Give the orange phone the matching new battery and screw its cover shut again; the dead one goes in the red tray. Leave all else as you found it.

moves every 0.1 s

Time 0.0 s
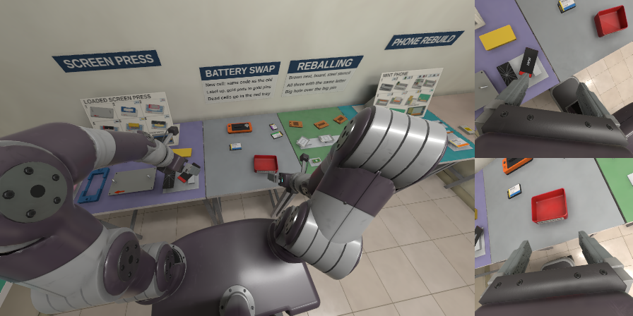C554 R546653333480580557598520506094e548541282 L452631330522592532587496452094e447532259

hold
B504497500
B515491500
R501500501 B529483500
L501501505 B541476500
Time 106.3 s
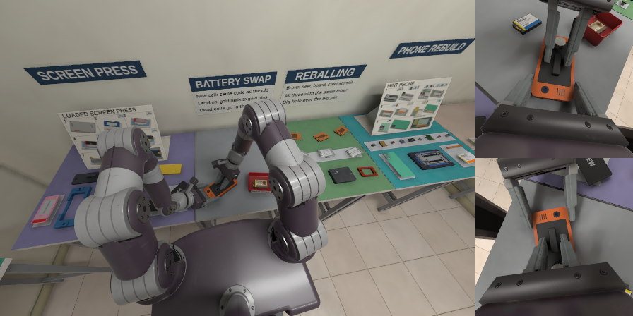C555 R479676331458584465436500577027e517565324 L471679325559564549565499424078e434574308

hold
R500498499
R501496499
R502493500501499499500
R503492501503497497510
R505494502506493495500
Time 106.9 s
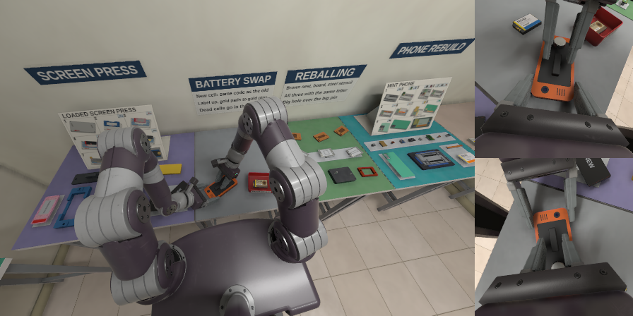C555 R479674332460585466434499575037e517563322 L471679325559565549565499424078e434574308

R507496504509490493500
R509497506511488492500
R509498506512487491500
R509498506512487491500
R509497506512487491500
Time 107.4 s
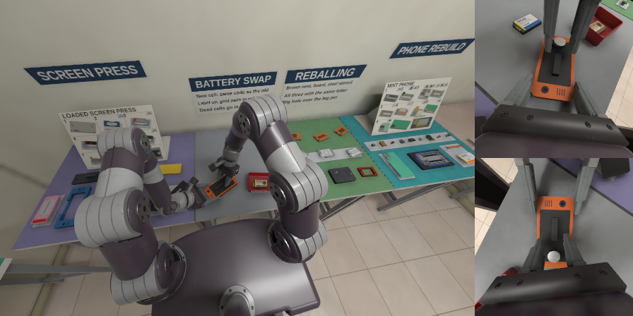C555 R484673335479595477420496559037e514558317 L471679325559564549565499424078e434574308

R509497506512488491500
R509497507512488491500
R509497507511488492500
R508497506510489492500
R506497504508491494500
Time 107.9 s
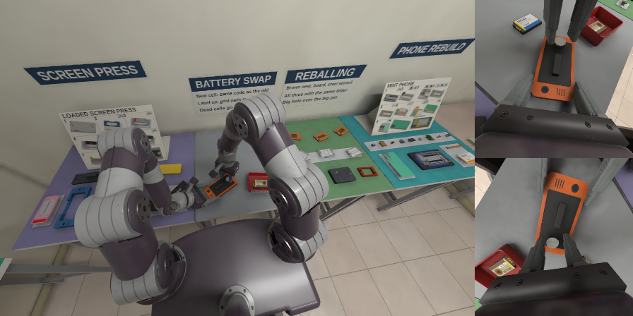C555 R488672339496600494408499540037e511555312 L471679325559564549565499424078e434574308

R504498502506490496500
R503498501504475498500
R502499500502456499500
R501499499501446499500
R500500499500444499500
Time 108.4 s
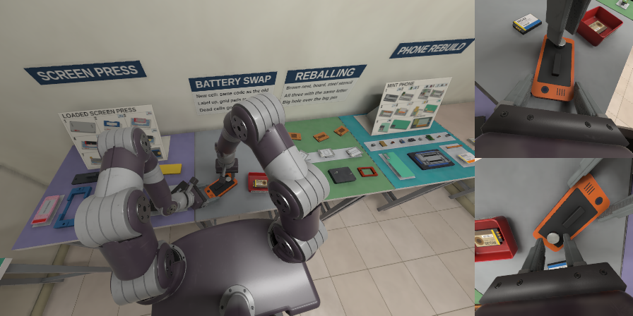C555 R489671340500600500401500484037e511554310 L471679325559564549565499424078e434574308

R500499499500445499500
R500499499500444500500
R500499499500445500500
R501500499500445500500
R501500500501444499500
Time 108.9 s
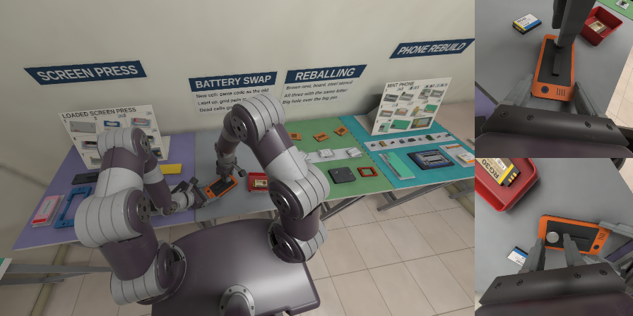C555 R489671340500600499460499408037e511554311 L471679325559564549565499424078e434574308

R501499500501444499500
R500499499500443500500
R500499499500444500500
R500499499501445500500
R500499499501444500500
